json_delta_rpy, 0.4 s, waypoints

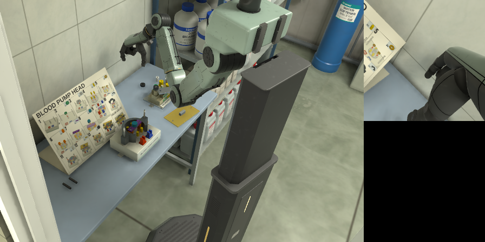R 656 -64 280, 0 -1 -100, 87 50 -1, 56, tips 20 4 149, 19 107 150, 8 52 89, -13 48 80. Base. Camera -523 811 1257, 50 -54 -68, -67 -74 10

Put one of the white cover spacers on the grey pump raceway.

{"arm": {"position": {"x": 20.5, "y": -56.3, "z": -40.0}, "rotation": {"roll": -0.2, "pitch": -0.3, "yaw": -17.4}, "grip": 0.29, "thumb": {"thumb_x": 0.0, "thumb_y": 15.7, "thumb_z": 0.2}, "index": {"index_x": 0.1, "index_y": -17.4, "index_z": 0.2}, "middle": {"middle_x": 0.0, "middle_y": 0.0, "middle_z": -0.1}, "ring": {"ring_x": -0.3, "ring_y": -0.1, "ring_z": 0.2}}, "base": {"forward": -0.2, "left": 0.0, "turn_left": 0.0}}
